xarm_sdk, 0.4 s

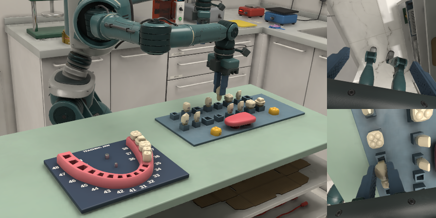R 464 -306 75, 0 0 -100, 51 -86 0, 20. L 454 112 159, 0 0 -100, 0 -100 0, 110. Base. Camera 156 -1611 560, 8 92 -39, 100 -7 5
right.set_servo_cartesian([464.5, -306.1, 75.4, 180.0, 0.1, 30.4])
right.set_gripper_position(157)
left.set_servo_cartesian([453.8, 112.2, 159.4, 180.0, 0.0, 0.0])
left.set_gripper_position(850)
base.move(0.0, 0.0, 0.0)

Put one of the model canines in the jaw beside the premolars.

right.set_servo_cartesian([436.1, -353.0, 112.0, 179.9, 0.1, 35.9])
right.set_gripper_position(0)
left.set_servo_cartesian([453.6, 112.1, 159.4, 180.0, 0.0, 0.0])
base.move(0.1, 0.0, 0.0)
